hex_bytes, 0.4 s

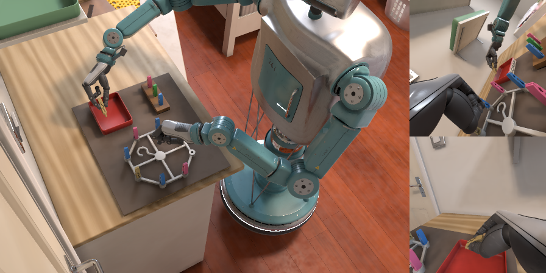R -277 1163 910, 31 67 -68, -88 -7 -47, 0, tips 15 39 124, 16 59 125, 6 45 62. L -74 1143 753, -49 87 -1, 85 47 -24, 0, tips 21 -44 80, 17 -47 124, 6 -44 74. Base. Camera 1245, 5 82 56, 100 -6 0

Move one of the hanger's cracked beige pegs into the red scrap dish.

78E7F686580A8007F6FFF800800800800800800800800800800800800800800800FFF800800800800800800800800800800800800
